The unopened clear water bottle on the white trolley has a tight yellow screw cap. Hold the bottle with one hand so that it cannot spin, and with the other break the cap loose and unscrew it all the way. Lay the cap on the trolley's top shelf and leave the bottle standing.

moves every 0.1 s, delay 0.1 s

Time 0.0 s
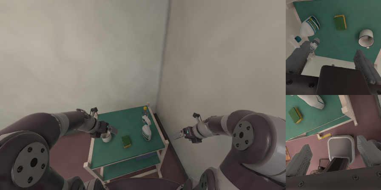C538 R558643323471592526596528507094e551541264 L449635326525593529403524505094e452541256

hold
R500502499 L500502500
R500509499e500509500 L500508500e500509500
R500517500e500518499 L500517499e500518499
R500523500e500523501 L500523499e500523500
R500524500e501522503 L500525500e499522503
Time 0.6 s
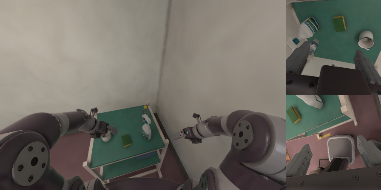C538 R558644323471592526596528507094e551540264 L449635326525593528403524505094e452539256

R500524500e501521503 L500524500e499521503
R500521500e500521501 L500521500e500521501
R499520499e499521499 L499520499e500521499
R499518499e499521497 L500518499e501521498
R500512499e497519495 L500512499e502519495
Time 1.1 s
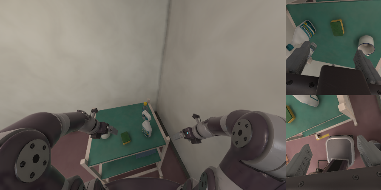C538 R558645322471592526596528507094e551540265 L449636326525593528403524505094e451539257

hold
hold
hold
L500501500
hold
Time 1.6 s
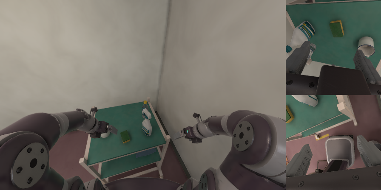C538 R558643323471592526596528507094e551541264 L449634326525593529403524505094e452540256

L500501501501502501500
L499503506503507504500
L499506512505514508500
L499509519507522512500
L499512525509528516500
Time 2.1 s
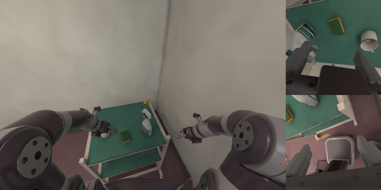C538 R558643323471592526596528507094e551541264 L449637330521593530403515521094e451541259

L499514530511533519500
L500516532512536521500
L502515533512536523500
L503515533512535524500
L503515534512535525500
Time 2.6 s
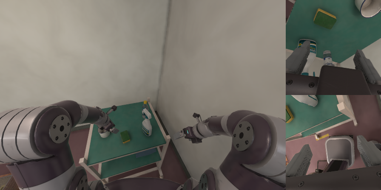C538 R558643322471592526596528507094e551541264 L449645346508592539437474574094e449543273

L504515534512535524500
L507515535512535524500
Re500499500 L509515535512535524500e505523521
Re500499501 L512516536511536524500e505527520
L514516535512536524500e505523526
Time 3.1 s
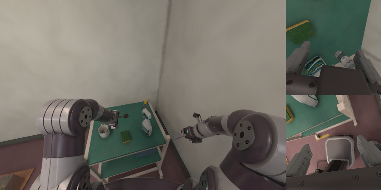C538 R558643322471592526596528507094e551541264 L453654365500583556512445582094e452551288

L515515535512535524500e505520530
L516515534513534523500
L517514531514533516500
L519512528515534509500
L521513526517536506500
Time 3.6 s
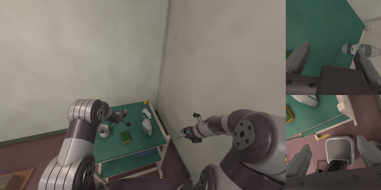C538 R558643322471592526596528507094e551541264 L461662384513569571575446539094e453563302

L522513525520537507500
L523512525523536509500
L523511523525535510500
L524510521527534510500
L523509519529533510500
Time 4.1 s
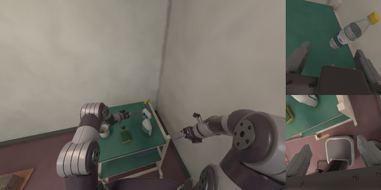C538 R558643322471592526596528507094e551541264 L475669397553545572584459464094e446582318

L521508516528528508500
L517507512525523507500
L513505509520517505500
L509503506515512503500
L505501503508507502500
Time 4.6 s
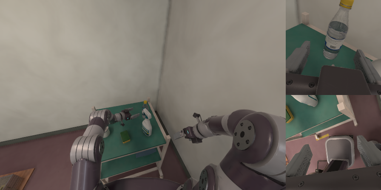C538 R558643322471592526596528507094e551541263 L485674405578524558560495420094e443604328

hold
L500498499501500500500
hold
hold
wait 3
L499498499
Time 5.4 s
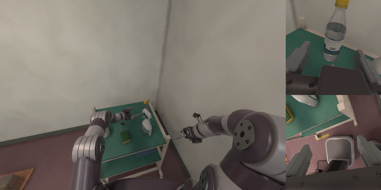C538 R558643322471592526596528507094e551541263 L486674405580523555557500418094e443608329

hold
hold
hold
L507503503
L514508507
L520512512
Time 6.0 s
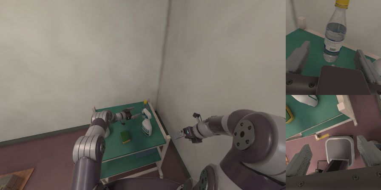C538 R558643322471592526596528507094e551541264 L488675407580522555557500418094e444608330

L524512515
L526512516
L527511517
L527509517
L527508517
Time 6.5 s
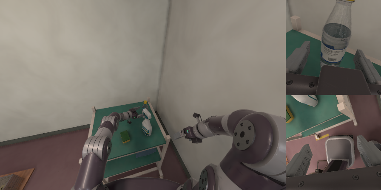C538 R558643322471592526596528507094e551541263 L501682415580523555556500417094e451620333

L523506515
L517504511500499500485
L512503508
L509501506
L505500503
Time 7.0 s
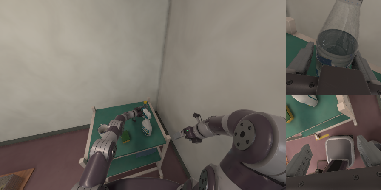C538 R558643322471592526596528507094e550541263 L511685422580523555557500418079e458632333

hold
hold
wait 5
L499499498
hold
hold
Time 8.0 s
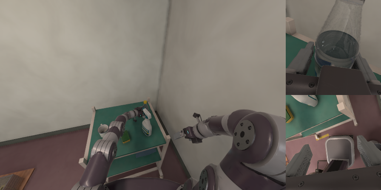C538 R558643322471592526596528507094e551541263 L512685423580523556557500418079e459634333

hold
L499499499500500499495
hold
L500498498500500500495
L500498498
L500499499500500500495
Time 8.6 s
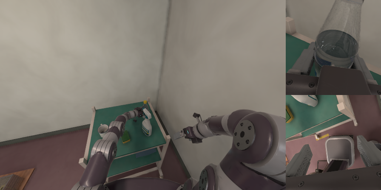C538 R558643322471592526596528507094e551541263 L512685422580523555557500418070e459634333

hold
L499499499
L499499499500500500495
hold
L499499499501500500505
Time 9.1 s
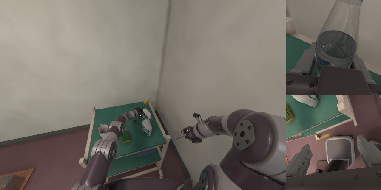C538 R558643322471592526596528507094e551541263 L512685423580523555557500418066e459634333

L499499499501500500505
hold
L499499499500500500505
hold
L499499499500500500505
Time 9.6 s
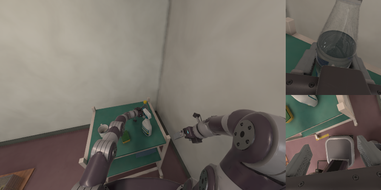C538 R558643322471592526596528507094e551541263 L512685423580522556557500418063e459634333

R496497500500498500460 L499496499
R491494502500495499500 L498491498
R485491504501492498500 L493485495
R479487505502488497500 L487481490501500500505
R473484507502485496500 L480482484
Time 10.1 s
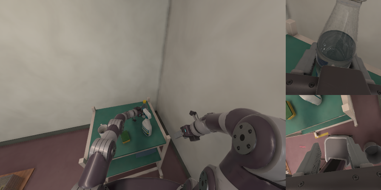C538 R554641323471593524595526514054e549541262 L511683422580523556557500418063e458630333

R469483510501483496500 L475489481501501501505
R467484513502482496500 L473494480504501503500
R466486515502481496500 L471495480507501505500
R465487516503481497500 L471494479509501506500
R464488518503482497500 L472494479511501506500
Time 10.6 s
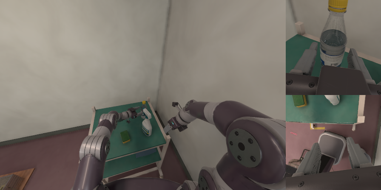C538 R537632331473595517587517547054e547540262 L496677412579522558557510418065e451615331

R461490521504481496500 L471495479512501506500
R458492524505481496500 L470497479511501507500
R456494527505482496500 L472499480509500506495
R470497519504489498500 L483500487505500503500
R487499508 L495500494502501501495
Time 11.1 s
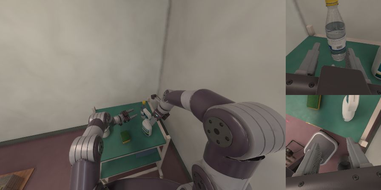C538 R516628344476596515567506574054e543542273 L481675402576519562555531422055e442607327

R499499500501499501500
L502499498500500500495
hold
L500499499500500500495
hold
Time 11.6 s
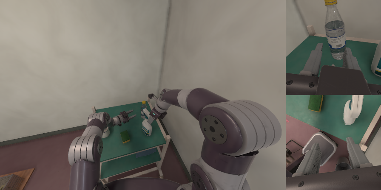C538 R515628345475596516566505575054e542542275 L481675401577519561554531422040e441607327

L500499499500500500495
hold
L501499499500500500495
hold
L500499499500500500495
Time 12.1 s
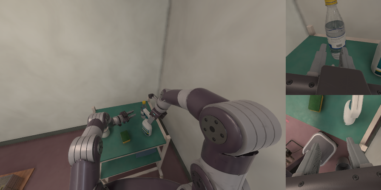C538 R515628345475595516566505575054e542542275 L481675401577519561554531422030e441607327

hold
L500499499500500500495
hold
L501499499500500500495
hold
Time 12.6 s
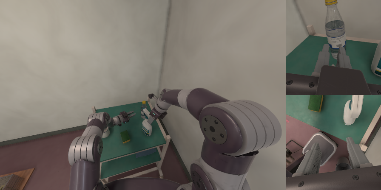C538 R515628345475595516566505575054e542542275 L481675401577519561554531422015e441607327

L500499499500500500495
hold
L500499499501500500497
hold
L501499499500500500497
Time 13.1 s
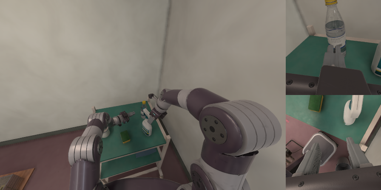C538 R515628345475595516566505575054e542542275 L481675401577518561554532422002e441607327

L501498499500500500540
L500498499500500500540
L500499499500500500540
L500499499500500500540
L500499499500500500540
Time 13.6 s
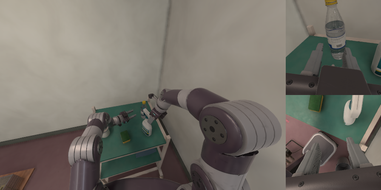C538 R515628345475595516566505575054e542542275 L481675401577518561555531422057e441607327

L500499499500500500522
hold
hold
L504500502499500500500
L510503507497500498500
L516506511493500495500
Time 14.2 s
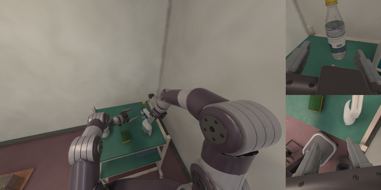C538 R515628345475595516566505575054e542542275 L481675402577519561555531422094e441608327

L521509514487500493500
L524509516485500492500
L527509518485500491500
L530509520488499493500
L533509522
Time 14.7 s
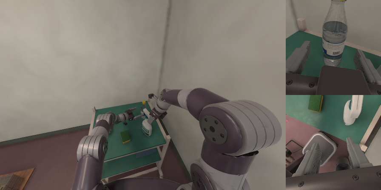C538 R515628345475595516566505575054e542542275 L493680410580522556556506417094e447616331

L531508521
L525507517
L519505513500500500495
L514503509
L508501505
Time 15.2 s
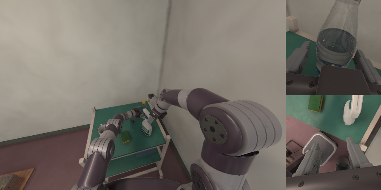C538 R515628345475595516566505575054e542542274 L507685420581523555556500417094e456631333

L503499501501499500495
hold
L500499499500500500495
L500499499500500500500
hold
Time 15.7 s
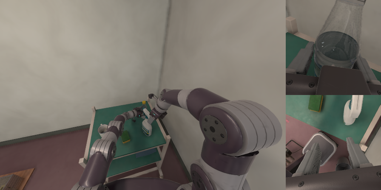C538 R515628345475595516566505575054e542542274 L510685422580523555557500418079e457633333

hold
L500499499500500500495
hold
L500499498500500500495
hold
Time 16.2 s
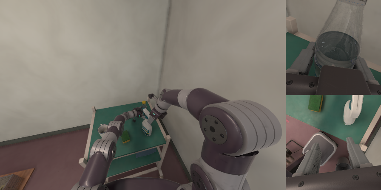C538 R515628345475595516566505575054e542542274 L510685422580523555557500418074e457634333

L500499499500500500495
hold
L500499499501500500495
L500498499
L500496499
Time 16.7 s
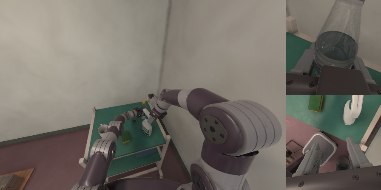C538 R515628345475595516566505575054e542542275 L510685422580522555557500418065e457634333

L500494499500500500495
L500490499
L500489499501500500505
L500491498
L500493498500500500505
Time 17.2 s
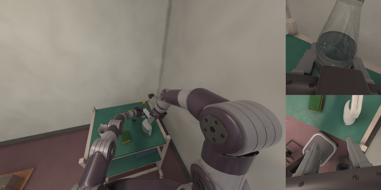C538 R515628345475595515566505575054e542542274 L510683422580522555557500418062e457631333

hold
hold
L499497499500500500505
hold
R499499499 L499497498
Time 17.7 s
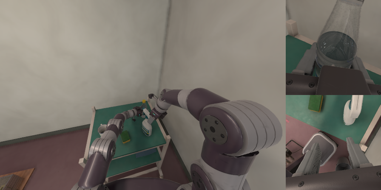C538 R515628345475595515566505575054e542542274 L510682422580523555557500418061e457629333

R494499502501498499500 L495496495
R488499507502496499500 L490494492
R481500512502494498500 L483493488
R475501517503492497500 L478491484501500501500
R471501521504491497500 L473491481505501503500
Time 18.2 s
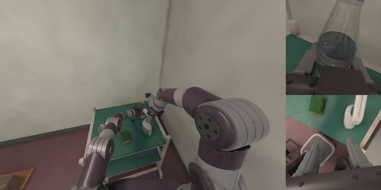C538 R510629348476596516562503578054e540543278 L505680419580523556557500418061e455624333

R469502523505491497500 L471492479509501505500
R469504524505491497500 L470493478512501506500
R469505526505492498500 L470493477513501507500
R470506527506493498500 L471494476513501507500
R471507528506493497500 L472495476511501507500
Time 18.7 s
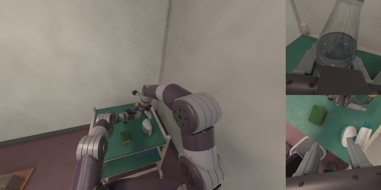C538 R494631361479596519548494587054e531550290 L489677409578520559556519419061e446612330

R472509528506494497500 L475496479508500505500
R474511528506494497500 L479497482505500503500
R478511525506495498500 L484498486503501501500
R483511521506496498500 L489498490
R488509515505497498500 L496499493
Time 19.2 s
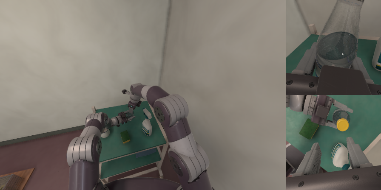C538 R479636376482595525537483591054e521561303 L477675399577518562554533423061e438607326

R492506510504498499500
R497503505 L501497499501500501500
R500500501
hold
hold
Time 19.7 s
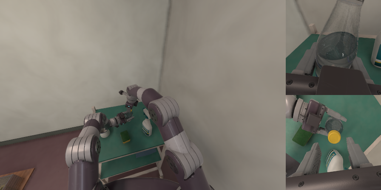C538 R475640382483594530534477591054e518566306 L475676398577518561554534423061e437607325

hold
hold
R502499498
R503498497 L502498499
hold
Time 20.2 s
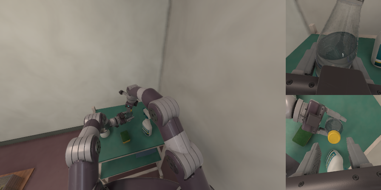C538 R475640382483594530534477591054e518565306 L475676398577518561554534423061e437607325

hold
R501499499
hold
R500502500
R498508504
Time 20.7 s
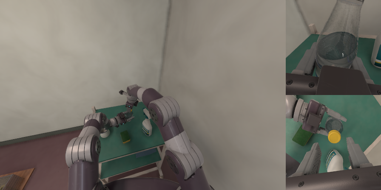C538 R475639382483594530534477591054e518565306 L476676398577518561554534423061e437607325

R497513507
R497517507
R497517506500500500488
R498513504
R499508501
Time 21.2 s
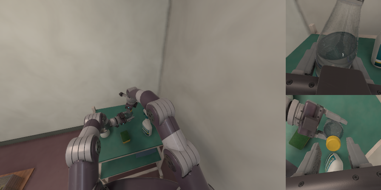C538 R474647385484594529534477591043e516571310 L476676398577518562554534423061e437607325

hold
hold
hold
hold
hold
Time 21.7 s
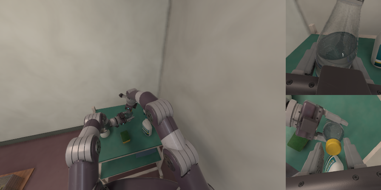C538 R473649386483594530534477591042e515572311 L476676398577518561554534423061e437607325

R502502499
R503504499
R503503499
hold
hold
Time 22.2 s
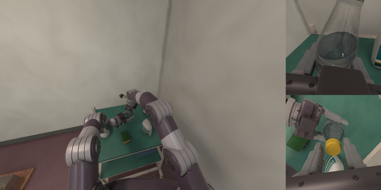C538 R474651386483594530534477591042e515573311 L476676398577518561554534423061e437607325

R501499498500500500460
R501499498500500500460
R501499499501500500463
hold
R501498499500499500500
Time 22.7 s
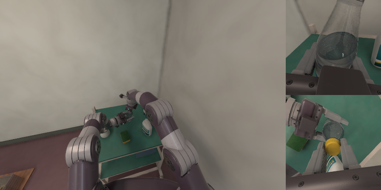C538 R474651386484594530534477591031e515573311 L476676398577518562554534423061e437607325

R501498499501492498500
R501499499504483495500
R501499498506473491500
R501498498507467489500
R501498498506468490500 L501498498499502501500
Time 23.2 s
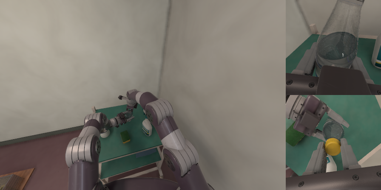C538 R474651386484594530511472595031e515573311 L475676398576517562555534424061e437607325

R501498499504475493500
R501499499502487496500
R501499498501496499500
R501499498
hold
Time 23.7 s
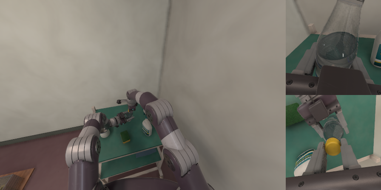C538 R474651386484594530473467590031e515573311 L475676398577518561553534422061e437607325

R501499498501498500500
R501499498503487496500
R501499498505474492500
R501498499507462488500
R501498498508453485500
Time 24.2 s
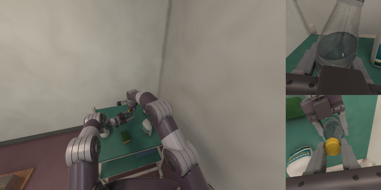C538 R474651386483594530454466582031e515572311 L475676398577518561553535423061e437607325

R501499498509449484500
R501499498509449484500
R502499498509449484500
R502499497509449484500
R502499497509449484500
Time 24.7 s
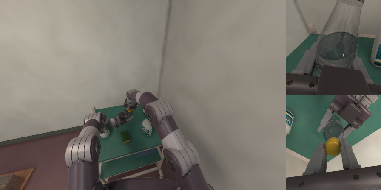C538 R473650386483594530403478514031e515573311 L476676398577519561553535423061e437607325

R502499497509449483500
R502499497509449483500
R502499497509451483500
R502499498506463487500
R502499498504476491500
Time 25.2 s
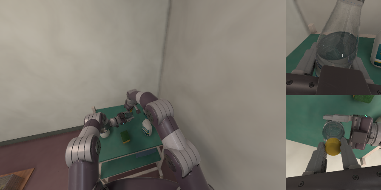C538 R473650386483594531439514422031e515572311 L476676398577519561553534422061e437607325

R503499498503482494500
R503499497502483494500
R503499497502483494500
R502499497503481493500
R502499498505469489500
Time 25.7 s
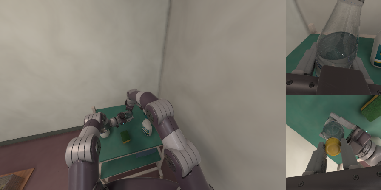C538 R473650386482594530475526407031e515572311 L476676398577519561553534422061e437606325

R503499498508457485500
R503499498509451483500
R503498498509449482500
R503498498509449482500
R503498498510450482500
